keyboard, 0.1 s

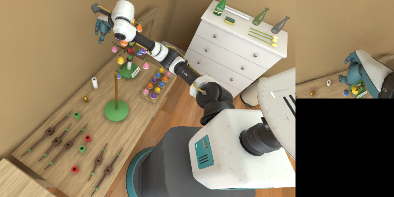R -159 528 658, -36 92 -16, -40 0 92, 27, tips 15 18 124, 15 76 125, 6 43 74, -10 40 66, -21 39 60. Base. Camera 904, 14 84 52, 99 -16 0

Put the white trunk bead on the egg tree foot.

> r1 s6 j1
